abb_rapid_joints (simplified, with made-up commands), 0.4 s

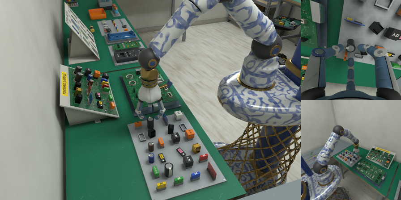R joints -8 39 3 96 -3 45 -71, 547 95 71, 0 1 -100, 11 99 1, 41, tips 0 -29 146, 25 14 147, -25 14 147. Torso joints 535. Base. Camera 632 792 697, -10 -78 -62, -99 14 -2
MoveAbsJ [-8.4,39.4,3.4,95.7,-2.6,44.9,-71.1], v10, fine, tool0;
g_MoveTo 41.4;
Set_thumb [0.0,-29.4,146.2];
Set_index [24.6,14.1,146.8];
Set_middle [-24.6,14.1,146.8];
Set_torso [534.9];
Set_base [0.0,0.0,0.0];

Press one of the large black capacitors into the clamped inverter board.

MoveAbsJ [-8.1,39.7,3.5,95.8,-2.5,44.4,-71.1], v10, fine, tool0;
g_MoveTo 41.9;
Set_thumb [0.0,-29.3,146.2];
Set_index [24.9,14.2,146.9];
Set_middle [-24.9,14.2,146.9];
Set_base [0.1,0.1,0.0];
